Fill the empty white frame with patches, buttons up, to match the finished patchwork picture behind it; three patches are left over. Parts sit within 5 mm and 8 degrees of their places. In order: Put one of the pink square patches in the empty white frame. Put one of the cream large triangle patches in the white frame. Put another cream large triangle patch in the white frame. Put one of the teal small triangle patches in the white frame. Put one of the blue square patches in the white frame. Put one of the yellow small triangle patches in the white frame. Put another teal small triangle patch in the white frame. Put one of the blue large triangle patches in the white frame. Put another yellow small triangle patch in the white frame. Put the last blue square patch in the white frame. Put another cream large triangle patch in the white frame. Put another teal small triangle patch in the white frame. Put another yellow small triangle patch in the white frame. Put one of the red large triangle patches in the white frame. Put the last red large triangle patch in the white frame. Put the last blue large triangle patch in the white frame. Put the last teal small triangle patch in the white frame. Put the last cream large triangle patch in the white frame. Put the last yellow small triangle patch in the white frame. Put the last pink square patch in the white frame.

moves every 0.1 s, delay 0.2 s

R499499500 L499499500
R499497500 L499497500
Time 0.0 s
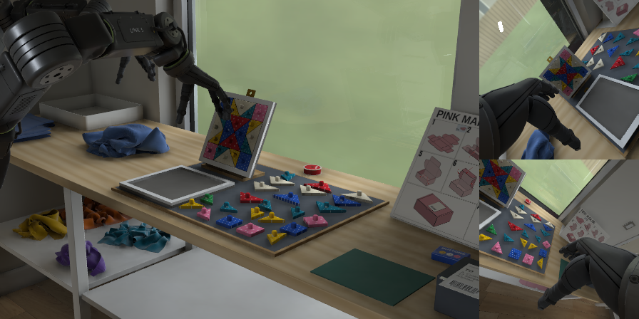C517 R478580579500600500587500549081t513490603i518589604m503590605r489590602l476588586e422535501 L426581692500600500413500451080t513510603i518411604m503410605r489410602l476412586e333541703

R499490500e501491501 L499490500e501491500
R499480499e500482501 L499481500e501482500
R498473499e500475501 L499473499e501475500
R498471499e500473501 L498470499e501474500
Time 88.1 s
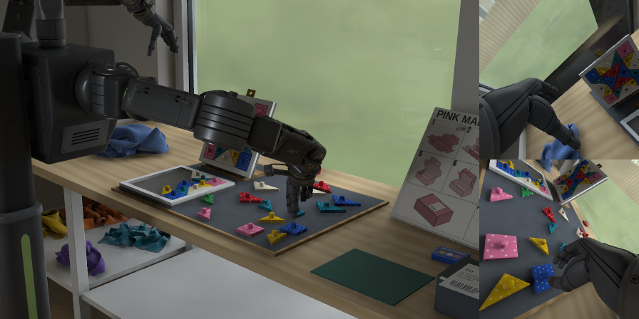C517 R530643605500600500499500600022t513522604i520557606m505557606r492534555l482533550e491570527 L441567734500600500430500429080t513510603i518411604m503410605r489410602l476412586e348528718

R500515499500501500500t500503500i500496500m500497500
R499511500t500505500i500494500m500494500
R499508500i500494500
Rt500504500i500494500m500494500
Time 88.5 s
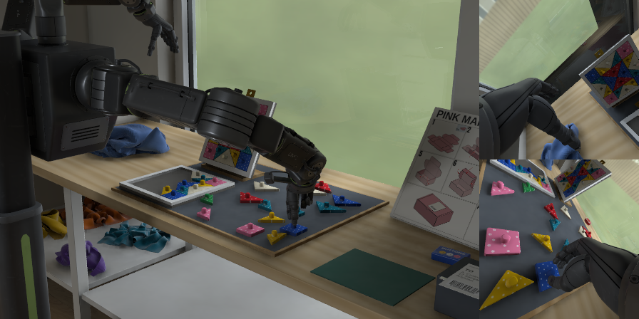C517 R530648604500600500500500600021t513523604i520556606m505556606r492534555l482533550e493569529 L441567734500600500430500429080t513510603i518411604m503410605r489410602l476412586e348527718

Rt500504500i500494500m500494500
Rt500504500i500493500m500494500
Rt500499500i500493499m500498499
Rt500505498i499497498m500498498
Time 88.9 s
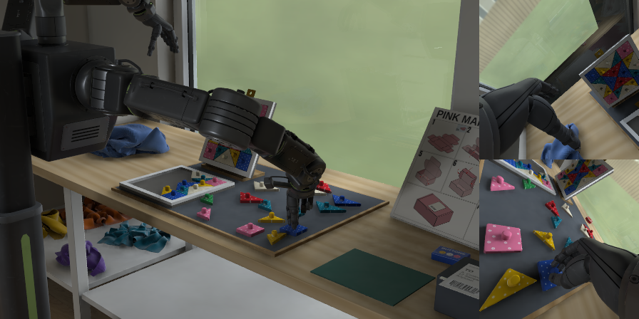C517 R530650604500600500500500600009t513528605i520549606m505549606r492534555l482533550e494570530 L441567734500600500430500429080t513510603i518411604m503410605r489410602l476412586e348527718

Rt501510497i499497498m500497498r500500498l500500498
Rt501509498i499500499
R499497500t501506498m500498499r500500497
R498487500i499497499l500500498
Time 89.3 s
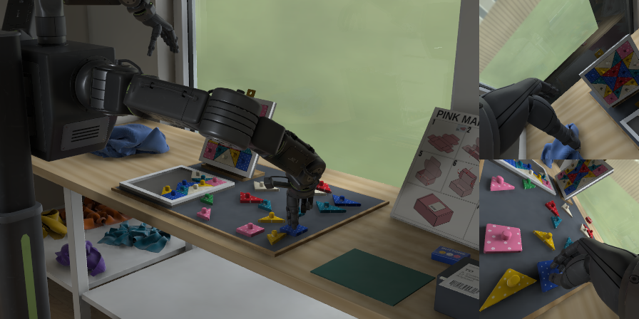C517 R530650604500600500500500600006t513528604i520546605m506548605r492534555l482533549e494570530 L441567734500600500430500429080t513510603i518411604m503410605r489410602l476412586e348527718

R497477502m499497499r500500498
R492472509r500500498
R485474519l500501499
R474482533t500506499r500501498
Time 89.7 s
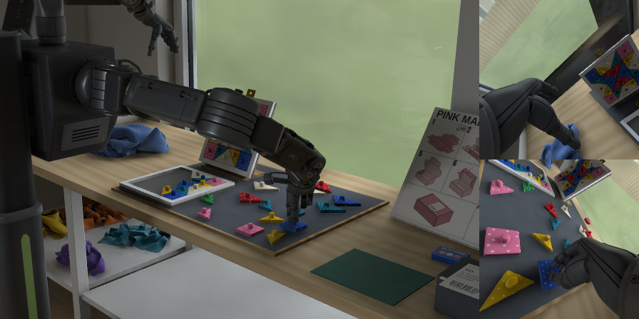C517 R530647605500600500500500600006t513529604i520547606m505548605r492534552l482533547e493569528 L441567734500600500430500429080t513510603i518411604m503410605r489410602l476412586e348527718

R465490546l500501499
R458495556
R454498561t500507498m500496498e526503535
R452499563i499496499r499501499l500500499e528502544
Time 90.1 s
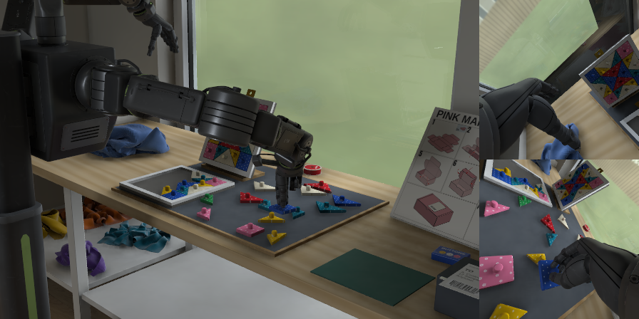C517 R522640615500600500500500600006t513529604i520547606m505548606r492535550l482534546e494569530 L441567734500600500430500429080t513510603i518411604m503410605r489410602l476412586e348527718

R451498564
R451499564500501500500r500501499
R451499564
R451499564e519512570
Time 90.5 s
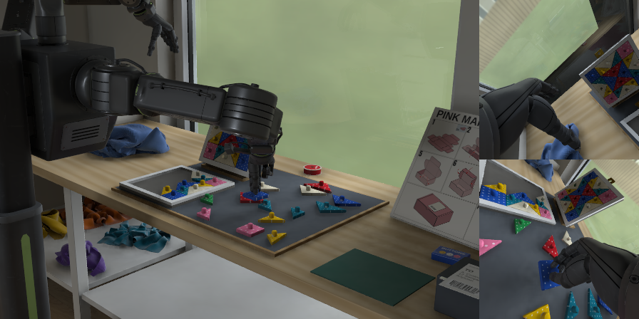C517 R506640637500600499500501600006t513529604i520547606m505548605r491535549l482534545e503570544 L441567734500600500430500429080t513510603i518411604m503410605r489410602l476412586e348527718

R451499564e513513574
R451499564501501500500e507513576
R452499563e499514578
R452499564e493513576
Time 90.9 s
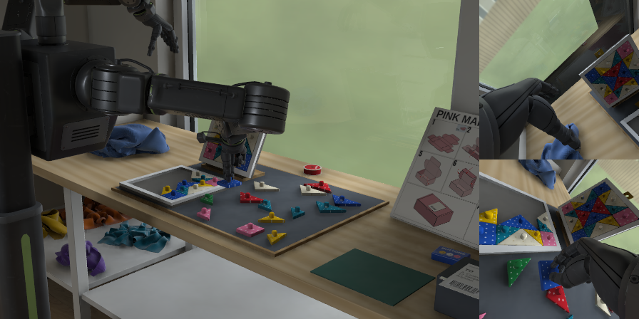C517 R489639660501600499501501600006t513529604i520547606m505548605r492536549l482534544e510574568 L441567734500600500430500429080t513510603i518411604m503410605r489410602l476412586e348527718

R452499563501501500500e485513576
R452499563e478511575
R453500562e472510571
R459502554e471509560
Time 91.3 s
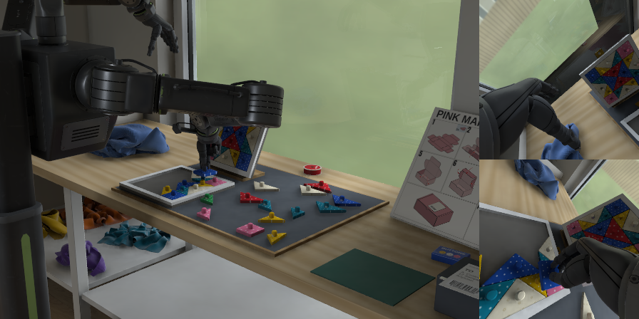C517 R471639682501600499501501600006t513529604i520547606m505548605r492536549l482534544e508578596 L441567734500600500430500429080t513510603i518411604m503410605r489410602l476412586e348527718

R468504542e473509546
R479505527501501500500e480507530
R488504516
R495503507
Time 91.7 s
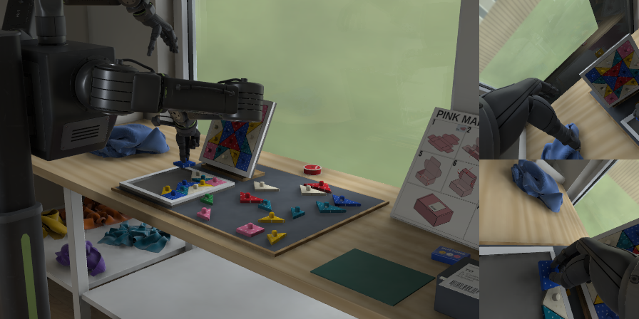C517 R456640702501600499502501600006t513529604i520547606m505548605r492536549l482534544e499581618 L441567734500600500430500429080t513510603i518411604m503410605r489410602l476412586e348527718

hold
R500500500
hold
hold
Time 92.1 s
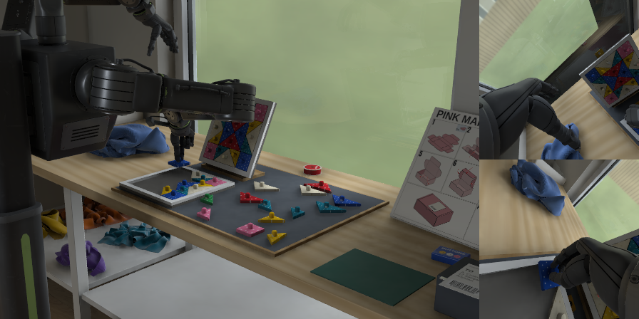C517 R453641707501600500502500600006t513529604i520547606m505548605r492536549l482534544e495582623 L441567734500600500430500429080t513510603i518411604m503410605r489410602l476412586e348527718

hold
hold
R501499498
R501500497
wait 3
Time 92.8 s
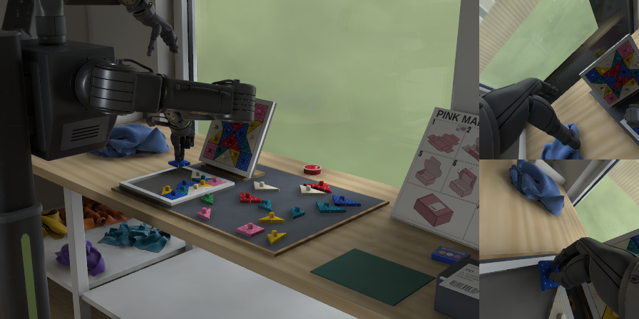C517 R453641707501600500502500600006t513529604i520547606m505548605r492536549l482534544e495582623 L441567734500600500430500429080t513510603i518411604m503410605r489410602l476412586e348527718

R500505498501495501500
R500511497501491501500
R501515497501492501500
R501514498
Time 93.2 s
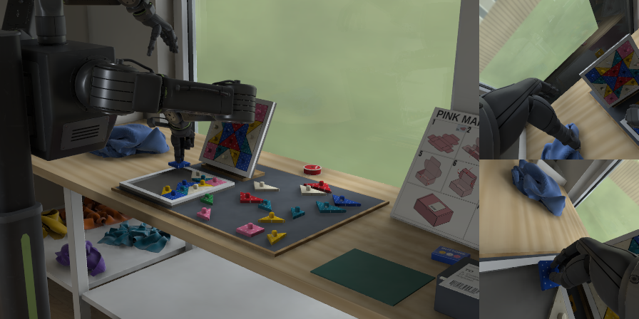C517 R453643707500600500499500600006t513529604i520547606m505548605r492536549l482534544e496583622 L441567734500600500430500429080t513510603i518411604m503410605r489410602l476412586e348527718

R500510500
R500506502
R500503502
R500501501t499507498i499496498m500497499l500501499
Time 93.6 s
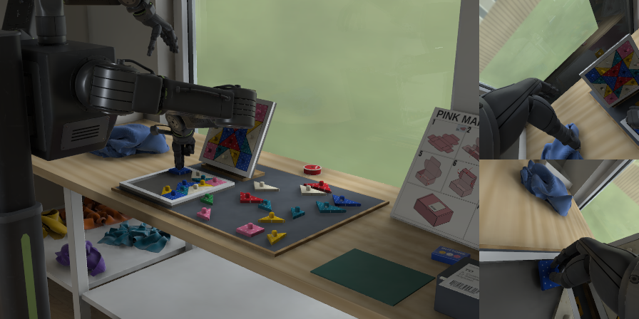C517 R453647707499600501494499600006t513529604i520547606m505548605r492536549l482534544e495585621 L441567734500600500430500429080t513510603i518411604m503410605r489410602l476412586e348527718

R499500500
hold
hold
R500499499
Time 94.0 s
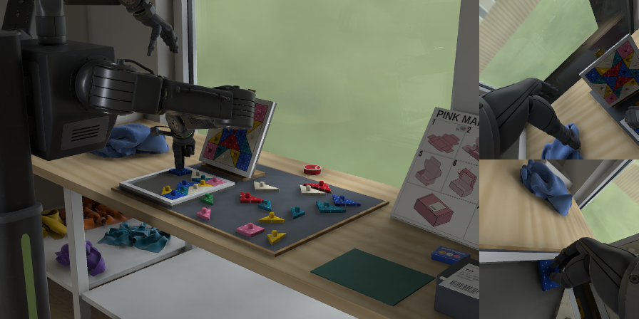C517 R453648707499600501494499600006t512529604i520546605m505548606r492536549l481535544e495586622 L441567734500600500430500429080t513510603i518411604m503410605r489410602l476412586e348527718

hold
Rt500505498i499497499m500497499
R500500499t500502500i500499500m500499500
R500501499t500499500i500501500m500501500
Rt500499500i500501500
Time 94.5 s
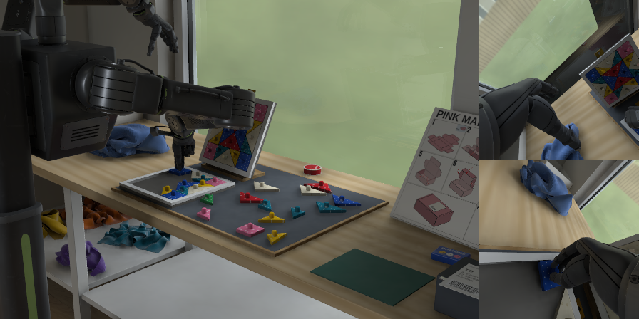C517 R453648707499600501494499600006t512529604i520546605m505548606r492536549l481535544e495586622 L441567734500600500430500429080t513510603i518411604m503410605r489410602l476412586e348527718

Rt500498500i500502500m500502500
Rt500498500i500503500m500503500
Rt500495500i500507500m500506500r500500501l500500501
Rt500497500r500500502l501498502
Rr500498505l500499502
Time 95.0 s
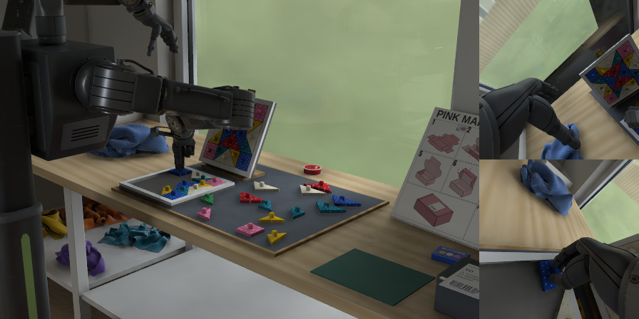C517 R453648708499600501494499600011t512526605i520549605m505550606r492536549l481535544e495586622 L441567734500600500430500429080t513510603i518411604m503410605r489410602l476412586e348527718

R500498499t501500500i500502500l501498503
R500491498t501499500i500502500m500502499r500500503
R501483497499500499500r500500502l501499503
R507479491499504499500
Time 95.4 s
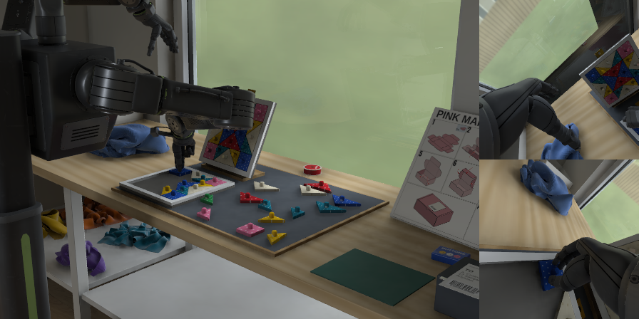C517 R453648708499600501494499600019t512523605i520555605m505555606r492534553l482533546e495586622 L441567734500600500430500429080t513510603i518411604m503410605r489410602l476412586e348527718

R515479483499509500500t500499500
R527484471500516500500r500500501l500500501e518490475
R536488462500521500500
R546493456500526500500
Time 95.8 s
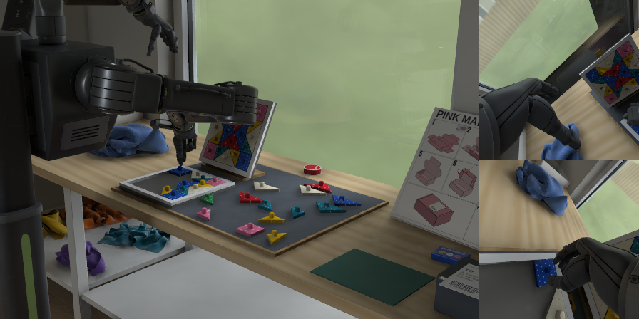C517 R456642705500600500498500600021t513523604i520556605m505557605r492534555l482532549e497583620 L441567734500600500430500429080t513510603i518411604m503410605r489410602l476412586e348527718

R552496454499529500500
R557499456499530500500
R560500459499531500500e513498457
R563500462499531499500e510496461
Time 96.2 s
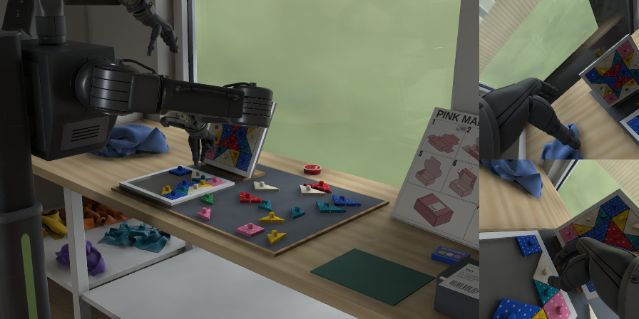C517 R470639691500600500527500596022t513522604i520556605m505557605r492534555l482532549e505582605 L441567734500600500430500429080t513510603i518411604m503410605r489410602l476412586e348527718

R565500466499531499500e508495465
R567500471500531499500e505496472
R569500475500531499500e503498479
R570501480500531499500e502497487
